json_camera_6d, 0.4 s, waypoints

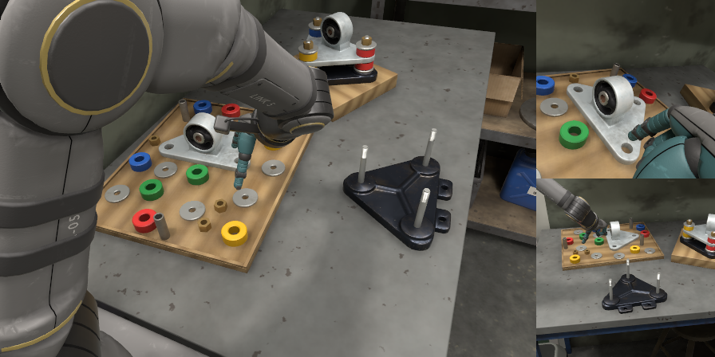R -49 -26 666, -35 72 60, -10 -66 74, 61, tips 13 -11 103, 13 89 104, 5 37 62. Base. Camera 516, -6 -74 -67
{"arm": {"position": [-0.049, -0.026, 0.666], "rotation": [-0.932, -0.198, -0.305, -0.101, -0.664, 0.741], "gripper": 0.061, "thumb": [0.013, -0.011, 0.103], "index": [0.013, 0.089, 0.104], "middle": [0.005, 0.037, 0.062]}, "base": [0.000, 0.000, 0.000]}

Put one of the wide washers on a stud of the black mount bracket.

{"arm": {"position": [-0.049, -0.024, 0.666], "rotation": [-0.932, -0.197, -0.305, -0.101, -0.666, 0.739], "gripper": 0.054, "thumb": [0.013, -0.004, 0.104], "index": [0.012, 0.082, 0.105], "middle": [0.005, 0.037, 0.063]}, "base": [0.000, 0.000, 0.000]}
